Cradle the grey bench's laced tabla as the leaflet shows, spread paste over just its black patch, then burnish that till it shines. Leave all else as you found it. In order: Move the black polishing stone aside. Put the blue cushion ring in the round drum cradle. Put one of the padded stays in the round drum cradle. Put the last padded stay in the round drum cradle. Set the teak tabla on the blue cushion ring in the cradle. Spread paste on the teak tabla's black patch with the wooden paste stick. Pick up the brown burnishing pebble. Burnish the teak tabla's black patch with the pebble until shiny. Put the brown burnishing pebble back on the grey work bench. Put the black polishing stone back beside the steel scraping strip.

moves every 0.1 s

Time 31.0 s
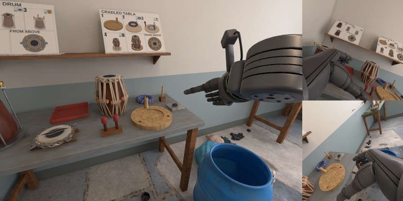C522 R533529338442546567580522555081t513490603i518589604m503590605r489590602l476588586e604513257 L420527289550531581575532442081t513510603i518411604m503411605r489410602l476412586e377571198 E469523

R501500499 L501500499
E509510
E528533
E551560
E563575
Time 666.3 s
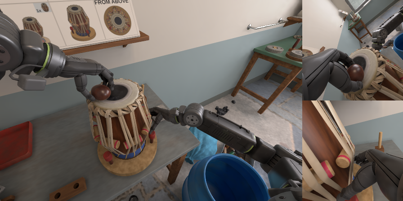C542 R493610336424557469462500593081t513489603i518589604m503590605r490590602l476588586e598598287 L465554319510599511430515430042t512488604i517433605m504432605r490438602l477429592e388556271 E486543

L529503526
L530503528
L509503506
L484503482
L474503473
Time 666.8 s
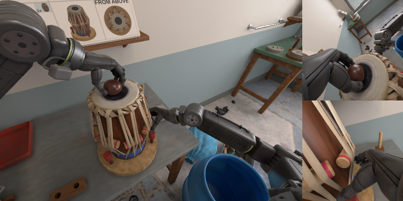C542 R493610336424557469462500593081t513489603i518589604m503590605r490590602l476588586e598598287 L471554324510599510429514431042t512488604i517433605m504432605r490438602l477429592e393555277 E486543

L480503479
L503502502
L522503521
L523503521t503467490i499519496m500513497r500504499
L510503508
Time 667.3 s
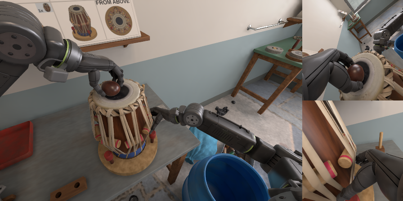C542 R494610336424557469462500593081t513489603i518589604m503590605r490590602l476588586e598598288 L472554325510599510429514431042t513488604i517434605m504433605r490439602l477429592e395555278 E486543

L487503485
L472503472
L481502480
L501502500
L524503522
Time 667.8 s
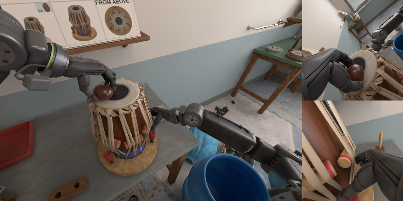C542 R494610336424557469462500593081t513489603i518589604m503590605r490590602l476588586e599598288 L467554320510599511429515431042t514488604i517434605m503433605r490439602l477429592e390556274 E486543

L534503532
L516503513
L489503487
L471503470
L470503469t500467490
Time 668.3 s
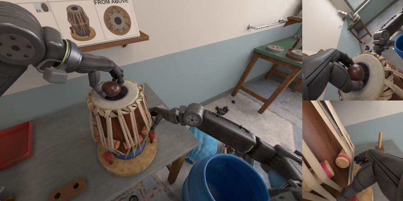C542 R493610336424557469462500593081t513489603i518589604m503590605r490590602l476588586e598597287 L470554322510599510429514431042t514488604i517433605m503433605r490439602l477429592e392555275 E486543

L492503492
L516503516
L526503525
L520503518
L498503496
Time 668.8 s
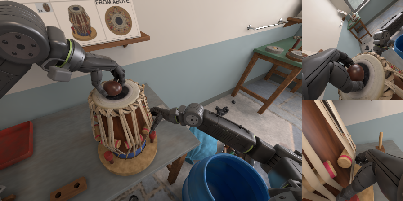C542 R493610336424557469462500593081t513489603i518589604m503590605r490590602l476588586e598598288 L473554324510599510429514431042t513488604i517434605m503433605r490439602l477429592e395555278 E486543

L478503477
L478503477
L490502489
L513502512t500467491
L527503526
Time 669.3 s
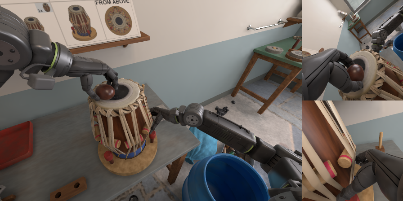C542 R494610336424557469462500593081t513489603i518589604m503590605r490590602l476588586e599598288 L469554320510599511429514431042t513488604i517434605m503433605r490439602l477429592e392555275 E486543

L519503518
L499503498
L476503475
L467503466
L484502483
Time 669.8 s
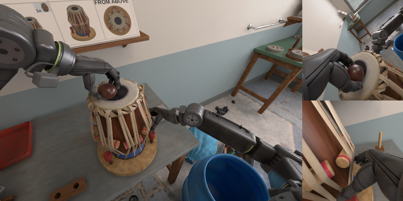C542 R493610336424557469462500593081t513489603i518589604m503590605r490590602l476588586e598597287 L468554319510599511429515431042t512488604i517434605m503432605r490438602l477429592e390556273 E486543

L510502510
L529503528
L531503529
L508503506
L484503482
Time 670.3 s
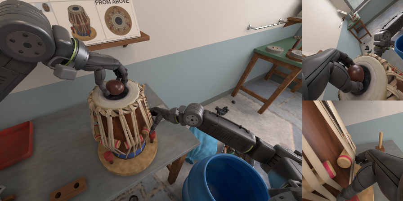C542 R493610336424557469462500593081t513489603i518589604m503590605r490590602l476588586e598598288 L474554325510599510429514431042t511489605i517435605m503433605r490439602l477429592e396554279 E486543

L474503473
L480502479
L503502502
L522503521
L522503521t503466490i500517496m501512497r501503500
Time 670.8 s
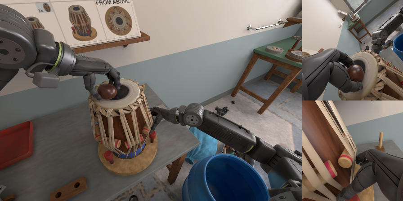C542 R494610336424557469462500593081t513489603i518590604m503590605r490590602l476588586e599598288 L471554322510599510429514431042t511489605i517435605m503433605r490439602l477429592e393555276 E486543

L509503508
L486503486
L473502472
L481502481
L501503500
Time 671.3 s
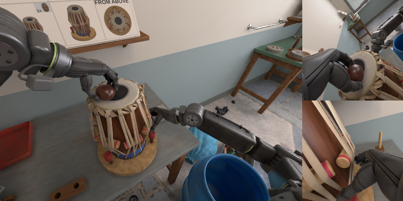C542 R494610336424557469462500593081t513489603i518589604m503590605r490590602l476588586e598598287 L467554318510599511429515431042t512488604i518434605m504432605r490438602l477429592e390555273 E486543

L524503523
L534502532
L516503514
L489503488
L470503470
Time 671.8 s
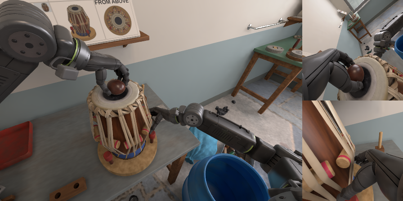C542 R493610336424557469462500593081t513489603i518589604m503590605r490590602l476588586e598598287 L473554324510599510429514431042t512488604i518434605m504432605r490438602l477429592e395555278 E486543

L469503469
L492502492
L516502516
L526503525
L520503518
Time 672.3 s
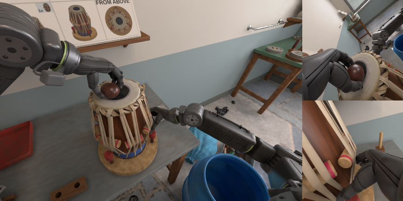C542 R494610336424557469462500593081t513489603i518589604m503590605r490590602l476588586e598598288 L472554323510599510429514431042t512488604i518434605m504433605r490438602l477429592e394555277 E486543

L497503495t503467490r500504499
L478503477
L478503477
L491503490
L513502512
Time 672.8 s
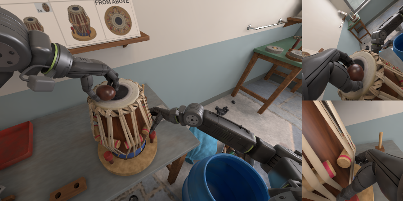C542 R494610336424557469462500593081t513489603i518589604m503590605r490590602l476588586e598598288 L468554319510599511429515431042t513487604i518433605m504432605r490438602l477429592e390556274 E486543

L527503526
L519503518
L499503498
L476503475
L466503466
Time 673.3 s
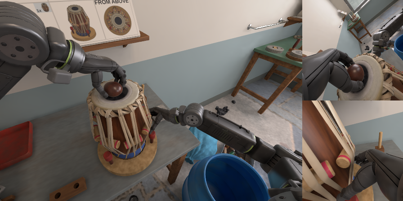C542 R493610336424557469462500593081t513489603i518589604m503590605r490590602l476588586e598598287 L471554321510599510429514431042t513488604i518433605m504432605r490439602l477429592e393555276 E486543

L484502484
L509502509
L520503519
hold
hold
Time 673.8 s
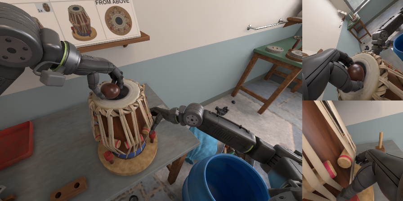C542 R493610336424557469462500593081t513489603i518589604m503590605r490590602l476588586e598598288 L471554321510599510429514431042t513488604i518434605m504433605r490439602l477429592e393555276 E486543

hold
hold
L498502498
L486502486499499500500
L476502476
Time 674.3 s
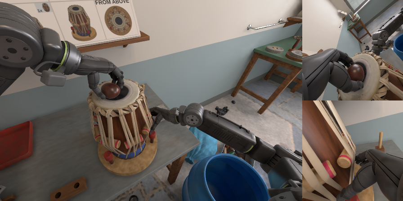C542 R493610336424557469462500593081t513489603i518589604m503590605r490590602l476588586e598598287 L470554321510599510429514431042t513488604i518433605m504433605r490439602l477429592e392555275 E486543

L489502489
L512502511
L529502528
L529502527
L506502504500500500500
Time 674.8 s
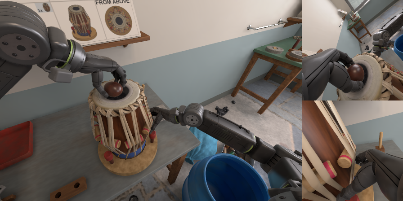C542 R494610336424557469462500593081t513489603i518590604m503590605r490590602l476588586e598598287 L474554324510599509430513430042t513488604i518434605m504433605r490439602l477429592e395554279 E486543

L482502480
L474502473
hold
L504502505t500467490i499519496
L523502522
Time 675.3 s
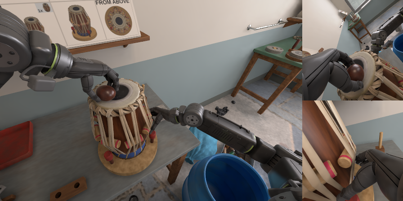C542 R494610336424557469462500593081t513489603i518589604m503590605r490590602l476588586e598598288 L469554319510599510430515430042t513488604i518434605m504433605r490439602l477429592e391555274 E486543

hold
L508503506
L485503484
L471502471
L481502481
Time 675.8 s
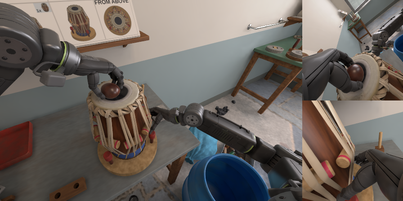C542 R493610336424557469462500593081t513489603i518589604m503590605r490590602l476588586e598597287 L470554319510599510430514430042t512488604i517434605m504432605r490438602l477429592e391555274 E486543

L502502502
L525502524
L534502532
L515503513
L488503486
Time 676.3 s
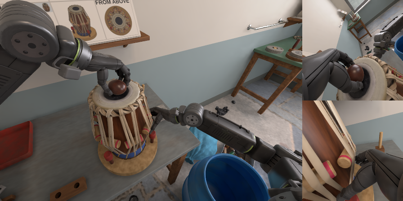C542 R493610336424557469462500593081t513489603i518589604m503590605r490590602l476588586e598598287 L476554325510599509430513430042t512488604i517434605m504433605r490438602l477429592e397554280 E486543

L470502470
L471502471
L494502494
L518502517
L526502524
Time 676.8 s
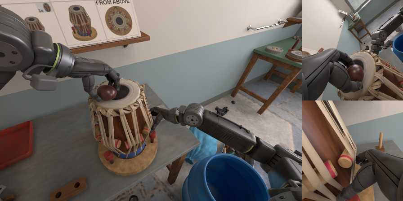C542 R494610336424557469462500593081t513489603i517590604m503590605r490590602l476588586e599598288 L471554320511599510430514430042t512488604i517434605m504433605r490438602l477429592e392555276 E486543

hold
L495502493
L476502476t503467490i499518497
hold
L492502492
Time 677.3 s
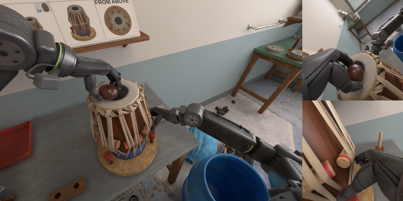C542 R494610336424557469462500593081t513489603i518589604m503590605r490590602l476588586e598597287 L469554318510599510430515430042t512488604i517433605m504432605r490438602l477429592e391555274 E486543

L515502514
L529502527
L519503517
L497503496
L474502474
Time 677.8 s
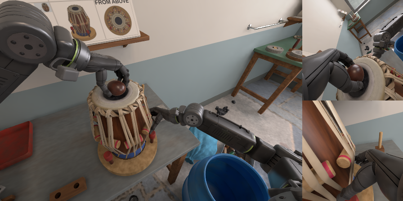C542 R493610336424557469462500593081t513489603i518589604m503590605r490590602l476588586e598598287 L474554323510599509430514430042t513488604i517433605m503433605r490439602l477429592e395554278 E486543

L466502466
L485502485
L512502512
L530503529
L530503528
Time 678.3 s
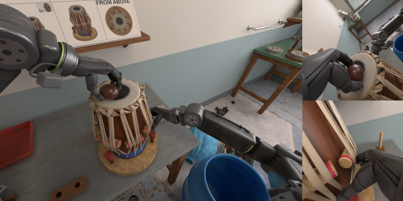C542 R494610336424557469462500593081t513489603i517590604m503590605r490590602l476588586e599598288 L471554320511599510430514430042t513488604i517434605m503433605r490439602l477429592e394555277 E486543

L506502504
L482502481
L474503473
hold
L505502504
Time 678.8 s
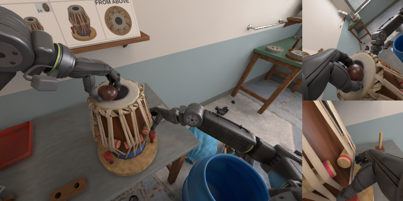C542 R494610336424557469462500593081t513489603i518589604m503590605r490590602l476588586e598598287 L470554319511599510430515430042t513488604i517433605m503433605r490439602l477429592e391555274 E486543

L523502522
hold
L507503506
L484503484t500467490r501503500
L471502471
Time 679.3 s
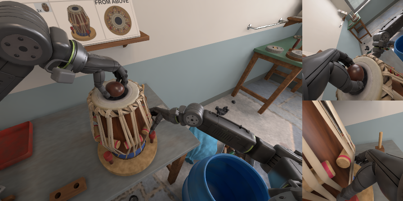C542 R493610336424557469462500593081t513489603i518589604m503590605r490590602l476588586e598598287 L474554323510599509430514430042t513488604i517433605m503432605r490439602l477429592e394555277 E486543

L482502481
L503502502
L526502525
L534503533
L514503513
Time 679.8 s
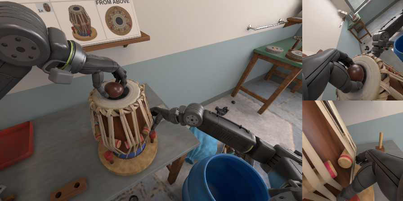C542 R494610336424557469462500593081t513489603i518589604m503590605r490590602l476588586e598598288 L475554324510599509430514430042t512488604i517434605m503432605r490438602l477429592e396554279 E486543

L487502486
L470502469
L471502471
L494502494
L518502517
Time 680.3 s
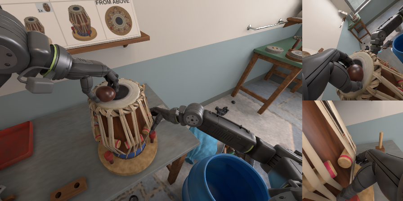C542 R494610336424557469462500593081t513489603i518589604m503590605r490590602l476588586e599598288 L469554317511599510430515430042t511488604i517434605m503432605r490438602l477429592e391555274 E486543

L526503525
Lt503467490r501505499
L495502494
L477502476
hold
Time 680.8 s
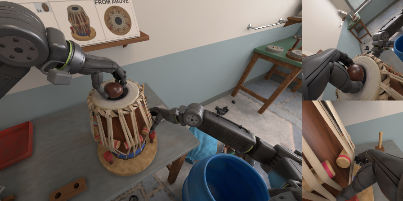C542 R493610336424557469462500593081t513489603i518589604m503590605r490590602l476588586e598598287 L472554320510599510430514430042t512488604i517434605m503432605r490438602l477429592e393555276 E486543

L493502492
L516502514
L529502527
L519503517
L497503496
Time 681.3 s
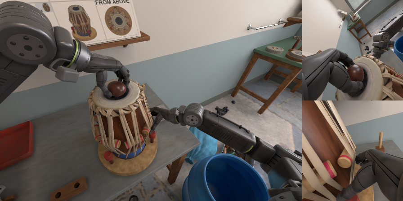C542 R494610336424557469462500593081t513489603i518589604m503590605r490590602l476588586e598598288 L475554323510599509430514430042t512488604i517434605m504433605r490438602l477429592e397554280 E486543

L474502474
L466502466
L485502485
L511502510
L521502520
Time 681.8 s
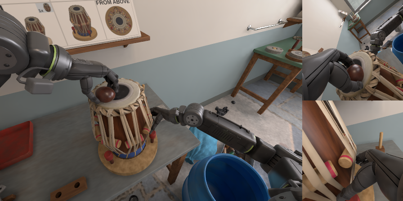C542 R494610336424557469462500593081t513489603i517590604m503590605r490590602l476588586e599598288 L470554318511599510430515430042t513488604i517434605m504433605r490439602l477429592e391555275 E486543

L516502515
hold
hold
hold
L498503497
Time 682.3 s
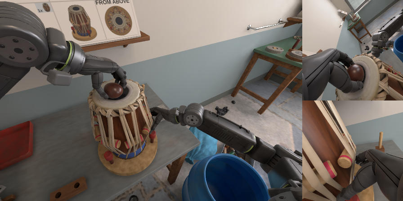C542 R494610336424557469462500593081t513489603i518589604m503590605r490590602l476588586e598598288 L473554321510599510430514430042t513488604i517434605m504433605r490439602l477429592e394554278 E486543

L485503484
L475503474
L488502486
L511502510
L529502528
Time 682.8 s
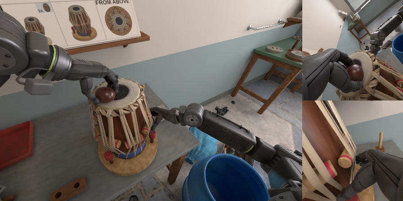C542 R494610336424557469462500593081t513489603i517590604m503590605r490590602l476588586e599598288 L470554318511599510430515430042t513488604i517434605m504433605r490439602l477429592e391555275 E486543

L531503529
L508502506
L483502482
L473502473501500500500
L479502479
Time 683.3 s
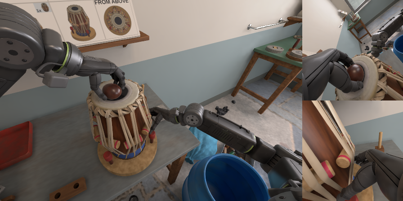C542 R493610336424557469462500593081t513489603i518589604m503590605r490590602l476588586e598598287 L471554319510599510430514430042t513488604i517434605m504433605r490438602l477429592e392555275 E486543

L502502502
L522502521
L523503522
L510503509
L487502486
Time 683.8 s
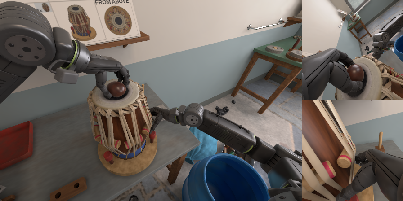C542 R493610336424557469462500593081t513489603i518589604m503590605r490590602l476588586e598598287 L475554323510599510430514430042t513488604i517434605m504433605r490439602l477429592e396554279 E486543

L473502472
L481503480
L501502500
L523502523
L533503532
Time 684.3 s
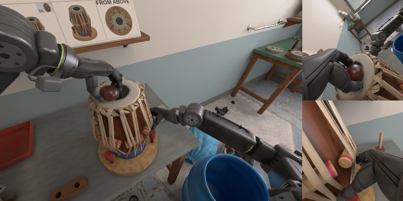C542 R494610336424557469462500593081t513489603i518590604m503590605r490590602l476588586e599598288 L473554320510599510430515430042t513488604i517434605m504433605r490439602l477429592e394555277 E486543

L516503514
L490503488
L471502470
L469503469
L491502491
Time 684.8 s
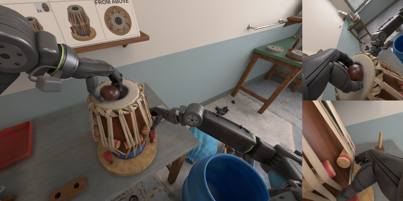C542 R494610336424557469462500593081t513489603i518589604m503590605r490590602l476588586e598598288 L470554317510599511430515430042t513488604i517434605m504433605r490438602l477429592e391555274 E486543

L517502516
L527503526
L521503520
L498503496
L478503477
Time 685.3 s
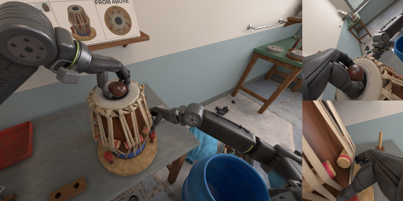C542 R493610336424557469462500593081t513489603i518589604m503590605r490590602l476588586e598598287 L476554323510599510430514430042t513488604i517434605m504433605r490439602l477429592e396554279 E486543

L477503477t500467490i500519496m500512498
L490502490
L513502512
L527503526
L519503518
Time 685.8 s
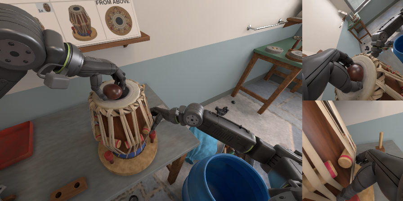C542 R494610336424557469462500593081t513489603i518589604m503590605r490590602l476588586e598598288 L475554321510599510430514430042t512488604i517434605m503433605r490438602l477429592e395555279 E486543

L499503498
L476502476
L467502467
L484502484
L510503510
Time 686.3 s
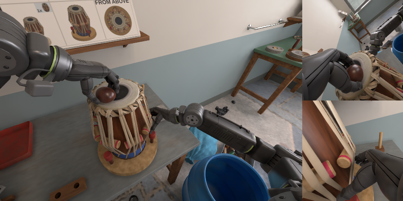C542 R494610336424557469462500593081t513489603i518589604m503590605r490590602l476588586e598598288 L469554316510599511430515430042t511488604i517434605m503432605r490438602l477429592e390555273 E486543

L529502528
L531503529t503467490i500517496
L509503506
L484503482
L473502472
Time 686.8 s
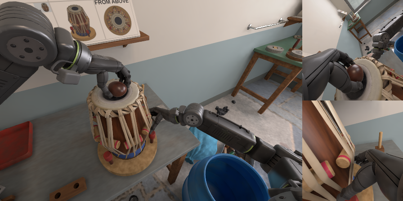C542 R493610336424557469462500593081t513489603i518589604m503590605r490590602l476588586e598597287 L475554321510599510430514430042t511488604i518434605m503432605r490438602l477429592e395554278 E486543

L479502479
L502502502
L522502521
L523503522
L510503508t504467490
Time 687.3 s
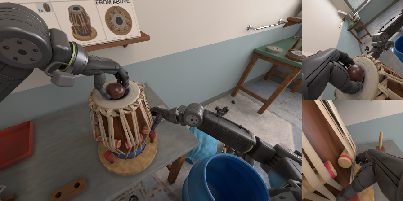C542 R494610336424557469462500593081t513489603i518589604m503590605r490590602l476588586e598598288 L476554322510599510430514430042t512488604i518434605m503433605r490438602l477429592e396554279 E486543

L487502486
L472502472
L481502481
L500502500
L523502522
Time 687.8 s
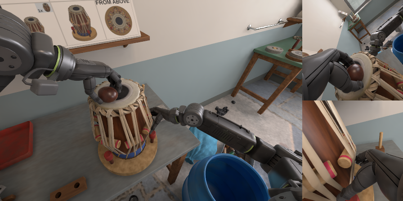C542 R494610336424557469462500593081t513489603i518589604m503590605r490590602l476588586e598598288 L471554317511599511430515430042t514488604i518434605m503433605r490438602l477429592e392555275 E486543

L533502532
L516502514
L490502488t500467490i499518496
L471502470
L469502469
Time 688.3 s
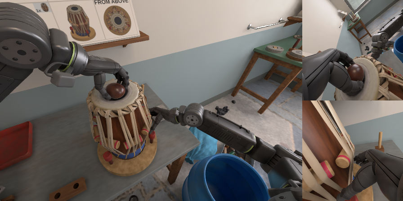C542 R493610336424557469462500593081t513489603i518589604m503590605r490590602l476588586e598597287 L473554319510599510430514430042t514488604i518434605m503433605r490439602l477429592e393555277 E486543

L491502491
L517502516
L528502526
L522503520
L498503496
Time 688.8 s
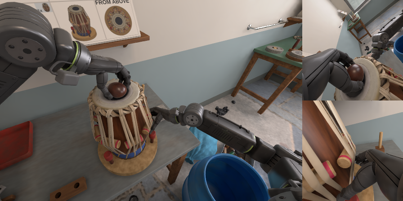C542 R493610336424557469462500593081t513489603i518589604m503590605r490590602l476588586e598598287 L477554322510599510430514430042t514488604i518434605m503433605r490439602l477429592e396554279 E486543

L477502477
L476502476
L489502489
L513502512
L528502527
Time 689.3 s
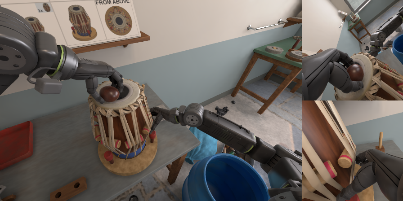C542 R494610336424557469462500593081t513489603i518589604m503590605r490590602l476588586e599598288 L473554318510599510430515430042t513488604i518434605m503433605r490439602l477429592e393555276 E486543

L520503518
L500503498
L476502475
L466502466
L484502484
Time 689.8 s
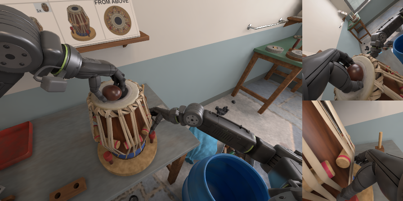C542 R493610336424557469462500593081t513489603i518589604m503590605r490590602l476588586e598597287 L471554317510599511430515430042t513488604i518434605m503433606r490438602l477429592e391555274 E486543

L509502509t500467490m501513497
L520502518
L515503514
hold
hold
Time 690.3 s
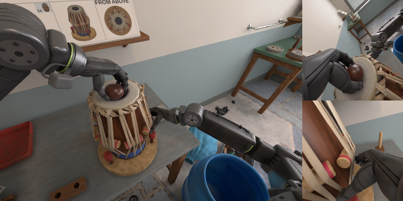C542 R493610336424557469462500593081t513489603i518589604m503590605r490590602l476588586e598598288 L474554320510599510430514430042t512488604i518435605m504433605r490438602l477429592e394554278 E486543

hold
L500501500e497495498
L500500500t500474494i499513498m500509498r500503499e496492496
Lt500491499i499504500m500503500r500501500
Lt500501500i500499500m500499500r500499500
